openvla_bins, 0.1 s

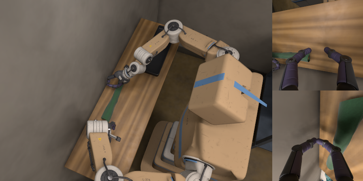R -154 -33 1261, -69 36 63, 69 58 43, 0, tips 0 -9 147, 0 3 145. L -127 220 1100, 16 23 96, -37 92 -16, 36, tips 0 27 146, 0 -26 146. Base. Camera 1179, -1 -43 -90

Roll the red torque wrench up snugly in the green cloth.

130 131 126 123 137 120 35 128 119 129 128 138 129 128 128 128 128 128 128 73 128 128 128 128 128 128 128 128 128
